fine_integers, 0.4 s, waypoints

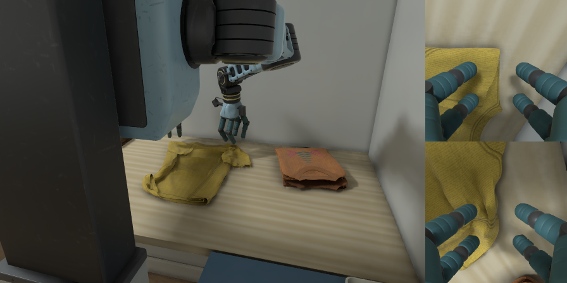R 594 -109 64, 10 -5 -99, 88 -45 11, 35, tips 18 -26 131, 19 26 131, -19 26 131, -19 -26 131. L 602 126 62, 9 3 -99, 92 37 10, 36, tips 18 26 131, 19 -26 131, -19 -26 131, -19 26 131. Base. Camera -413 -333 465, 89 27 -38, 28 -96 -2
59424,-10879,6368,26027,15878,878,3524,1837,-2567,13125,1857,2576,13082,-1857,2568,13091,-1857,-2596,13098,60239,12568,6169,17221,25536,1264,3645,1838,2644,13118,1857,-2622,13128,-1857,-2634,13108,-1857,2615,13140,0,0,0

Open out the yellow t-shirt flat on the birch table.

58072,-11883,7331,26580,15199,718,1197,1837,-1242,12885,1857,1004,12737,-1857,951,12747,-1857,-978,12753,59006,13359,7028,17224,25601,1180,852,1838,1185,12719,1857,-516,12529,-1857,-619,12506,-1857,501,12539,-27,9,1
